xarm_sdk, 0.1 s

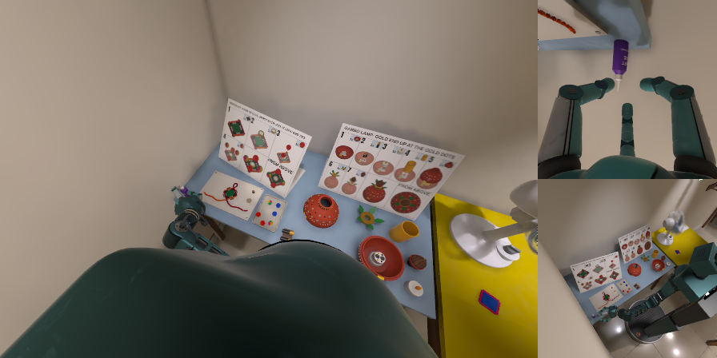R 221 512 839, 30 87 -39, -81 45 38, 43, tips 0 -30 153, 26 15 152, -26 15 153. Base. Camera 91 34 1487, 48 27 -84, 48 -87 0
arm.set_servo_cartesian([220.6, 511.8, 839.3, 135.7, 57.0, -158.5])
arm.set_gripper_position(249)
arm.move_thumb(0.0, -30.3, 153.0)
arm.move_index(26.0, 15.0, 152.3)
arm.move_middle(-25.6, 14.8, 152.6)
base.move(0.0, 0.0, 0.0)

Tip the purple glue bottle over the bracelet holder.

arm.set_servo_cartesian([220.7, 513.4, 838.9, 164.4, 59.8, -129.3])
arm.set_gripper_position(251)
arm.move_index(26.0, 15.3, 152.2)
arm.move_middle(-25.8, 15.2, 152.7)
base.move(-0.1, 0.0, 0.0)
